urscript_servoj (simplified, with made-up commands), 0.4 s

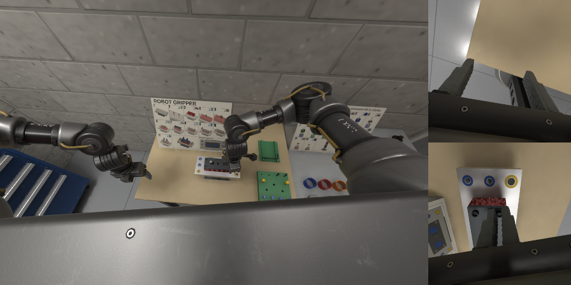R joints 73 13 -112 108 -70 -25 89, 374 -100 113, 1 0 -100, -100 -10 -1, 8. L joints 82 49 -123 127 -60 -27 -17, 336 317 151, 0 0 -100, 0 -100 0, 76. Torso joints 915. Base. Camera 118 -4 794, 51 -3 -86, -6 -100 0
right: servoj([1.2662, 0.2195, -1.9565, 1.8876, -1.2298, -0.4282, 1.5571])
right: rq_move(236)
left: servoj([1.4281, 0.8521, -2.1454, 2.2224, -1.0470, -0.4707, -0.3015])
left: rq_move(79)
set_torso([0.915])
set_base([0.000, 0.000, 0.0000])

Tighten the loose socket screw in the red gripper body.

right: servoj([1.2603, 0.2275, -1.9412, 1.8959, -1.2414, -0.4340, 2.2463])
right: rq_move(254)
left: servoj([1.4310, 0.8515, -2.1454, 2.2272, -1.0505, -0.4709, -0.2957])
set_torso([0.914])
set_base([0.000, 0.000, -0.0003])
